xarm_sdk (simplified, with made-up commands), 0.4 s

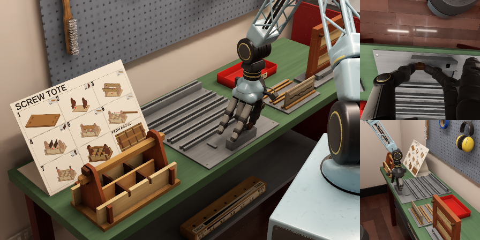R 508 -457 47, 0 0 -100, 25 97 0, 19, tips 0 -23 175, 30 114 166, 0 19 178, -30 113 166. Camera -74 1000 1043, 43 -73 -54, -86 -50 0
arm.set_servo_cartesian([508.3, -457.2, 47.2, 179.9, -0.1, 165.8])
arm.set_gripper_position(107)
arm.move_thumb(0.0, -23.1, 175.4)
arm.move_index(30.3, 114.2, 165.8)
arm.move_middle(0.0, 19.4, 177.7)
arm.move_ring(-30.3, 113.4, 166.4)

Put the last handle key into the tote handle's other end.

arm.set_servo_cartesian([508.4, -457.4, 57.0, 179.9, -0.1, 165.8])
arm.set_gripper_position(23)
arm.move_thumb(0.0, 0.7, 165.1)
arm.move_index(30.3, 108.8, 169.3)
arm.move_middle(0.0, -18.6, 157.9)
arm.move_ring(-30.3, 108.2, 169.8)
